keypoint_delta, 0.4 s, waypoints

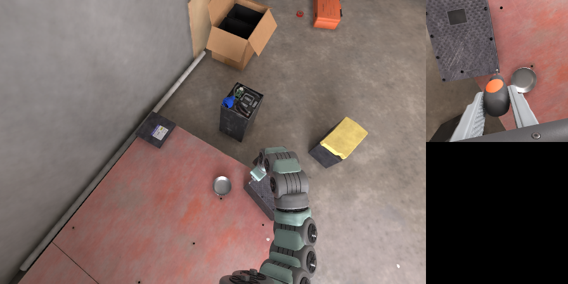R 196 902 202, 0 100 0, -74 0 -67, 34. Base. Head -26 69. Camera 1298, 0 93 36, 100 0 0

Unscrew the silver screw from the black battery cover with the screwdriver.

R499502502492500493506500505
